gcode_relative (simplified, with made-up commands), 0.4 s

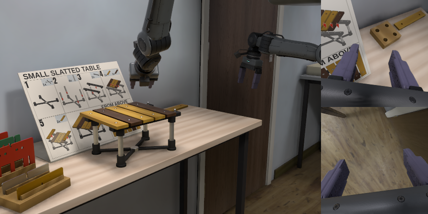R 395 -223 111, 14 8 -99, 96 -25 11, 94. L 384 433 188, 71 -42 -57, -52 -85 -1, 53. Base. Camera -634 1214 415, 74 -63 -24, -65 -76 0

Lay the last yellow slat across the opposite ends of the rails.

T2 G91 G1 X45.7 Y-85.2 Z-20.5 A0.0 B-0.2 C-10.7 S53.0
